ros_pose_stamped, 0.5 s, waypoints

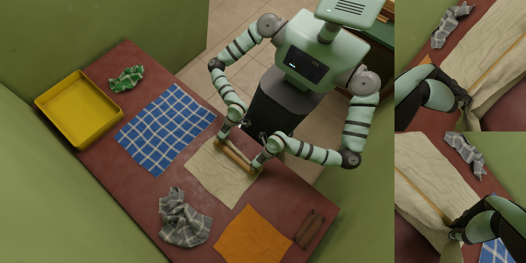R 500 -87 72, -6 0 -100, 100 0 -6, 0, tips 13 33 105, 19 42 105, 4 37 104. L 500 113 68, -6 0 -100, -100 0 6, 0, tips 12 -38 103, 18 -36 103, 4 -38 104. Base. Camera 927 111 1178, -30 -27 -91, -68 73 1
right_pose: {position: {x: 0.4999, y: -0.0873, z: 0.0717}, orientation: {x: -0.708, y: -0.705, z: 0.021, w: 0.021}}
right_gripper: {position: 0.0000}
right_thumb: {thumb_x: 0.0128, thumb_y: 0.0333, thumb_z: 0.1050}
right_index: {index_x: 0.0188, index_y: 0.0415, index_z: 0.1054}
right_middle: {middle_x: 0.0036, middle_y: 0.0373, middle_z: 0.1043}
left_pose: {position: {x: 0.4998, y: 0.1133, z: 0.0679}, orientation: {x: 0.707, y: -0.707, z: -0.022, w: 0.024}}
left_gripper: {position: 0.0000}
left_thumb: {thumb_x: 0.0116, thumb_y: -0.0380, thumb_z: 0.1033}
left_index: {index_x: 0.0175, index_y: -0.0361, index_z: 0.1033}
left_middle: {middle_x: 0.0036, middle_y: -0.0381, middle_z: 0.1044}
base: {forward: 0.0000, left: 0.0000, turn_left: 0.000}

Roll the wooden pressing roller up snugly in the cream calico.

right_pose: {position: {x: 0.5231, y: -0.0876, z: 0.0700}, orientation: {x: -0.706, y: -0.705, z: 0.047, w: 0.049}}
right_thumb: {thumb_x: 0.0187, thumb_y: 0.0710, thumb_z: 0.0816}
right_index: {index_x: 0.0133, index_y: 0.0147, index_z: 0.0894}
right_middle: {middle_x: 0.0048, middle_y: 0.0263, middle_z: 0.0970}
left_pose: {position: {x: 0.5239, y: 0.1129, z: 0.0677}, orientation: {x: 0.705, y: -0.706, z: -0.050, w: 0.050}}
left_thumb: {thumb_x: 0.0178, thumb_y: -0.0695, thumb_z: 0.0834}
left_index: {index_x: 0.0144, index_y: -0.0169, index_z: 0.0908}
left_middle: {middle_x: 0.0045, middle_y: -0.0269, middle_z: 0.0979}
base: {forward: 0.0001, left: 0.0000, turn_left: 0.000}
